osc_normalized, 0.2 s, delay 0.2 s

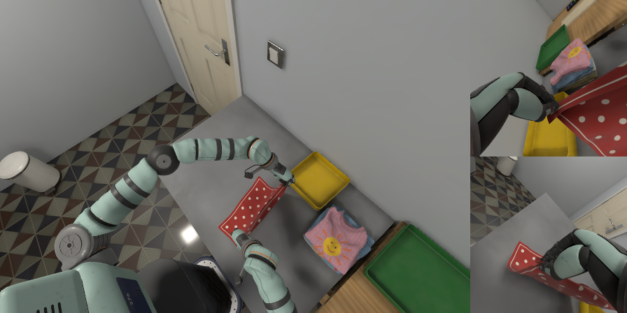R 404 -3 175, 0 2 -100, 6 100 2, 0, tips 12 37 103, 15 48 105, 3 46 104. L 660 50 184, 6 -13 -99, -44 89 -14, 0, tips 12 -43 101, 18 -40 103, 3 -44 105. Base. Camera 394 -127 983, 22 43 -88, 78 -61 -11

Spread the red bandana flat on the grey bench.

[0.009, -0.047, -0.058, 0.000, 0.000, 0.000, 1.00, 0.000, 0.000, 0.000, 0.000, 0.000, 0.000, 0.000, 0.000, 0.000, 0.010, -0.048, -0.060, -0.023, -0.002, -0.001, 1.00, 0.000, 0.000, 0.000, 0.000, 0.000, 0.000, 0.000, 0.000, 0.000, 0.000, 0.000, 0.000]
